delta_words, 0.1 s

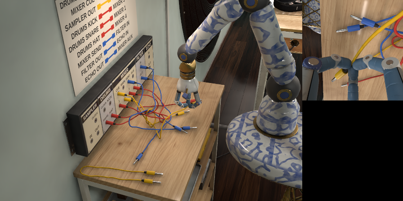R 114 811 1148, 3 100 3, -75 0 66, 1, tips 0 -11 133, 7 5 132, -4 4 133. Base. Camera 896, -3 56 83, 100 5 0

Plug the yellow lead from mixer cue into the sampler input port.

R left 26 up 11 near 41 tipaway 1 ccw 16 tipright 1 close 1t500505497i495497497m505496495 B500500500
